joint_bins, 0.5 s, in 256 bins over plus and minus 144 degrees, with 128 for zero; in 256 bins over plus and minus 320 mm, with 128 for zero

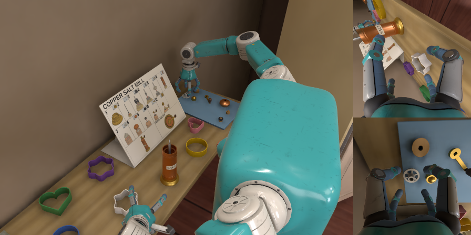R joints 56 79 -73 66 -81 70 58, 460 -600 868, 1 0 -100, -49 87 -1, 65, tips 0 -39 123, 39 0 123, 0 40 123, -40 0 123. L joints 59 77 -91 135 31 -12 66, 338 145 909, 28 -77 -58, -66 28 -69, 105, tips 0 46 122, 73 0 123, 0 -73 123, -51 0 123. Torso joints 459. Base. Camera 56 627 1697, 28 -74 -62, -93 -36 1

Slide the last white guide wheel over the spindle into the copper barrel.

128 127 128 127 128 127 128 95 128 131 128 124 128 128 128 125 128 131 128 128 128 128 128 128 128 128 128 214 128 128 128 128 128 128 128 128 128 128 128 128 128 128 128 128
